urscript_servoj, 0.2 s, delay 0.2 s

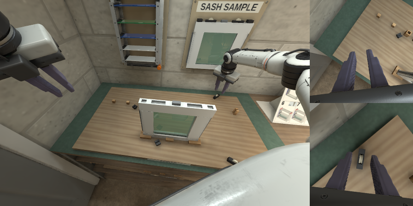R joints 94 55 -122 44 97 -65 67, 531 -657 93, 7 -28 -96, -97 -24 0, 40. L joints 130 36 -103 111 -81 81 -93, 480 131 363, 43 0 -90, 22 -97 11, 23. Torso joints 357. Base. Head -21 46. Camera 145 -29 567, 65 -25 -72, -36 -93 0
servoj([1.6409, 0.9680, -2.1284, 0.7655, 1.6882, -1.1261, 1.1616]) # right
rq_move(176) # right
servoj([2.2713, 0.6330, -1.8061, 1.9352, -1.4099, 1.4206, -1.6306]) # left
rq_move(210) # left
set_torso([0.357])
set_base([0.000, 0.000, 0.0000])
set_head([-0.3704, 0.7999])

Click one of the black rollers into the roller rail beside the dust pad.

servoj([1.5708, 0.9515, -2.1097, 0.7372, 1.6983, -1.0798, 1.1616]) # right
servoj([2.2713, 0.6336, -1.8061, 1.9360, -1.4099, 1.4205, -1.6305]) # left
set_base([0.000, 0.000, -0.0003])
set_head([-0.3675, 0.7999])
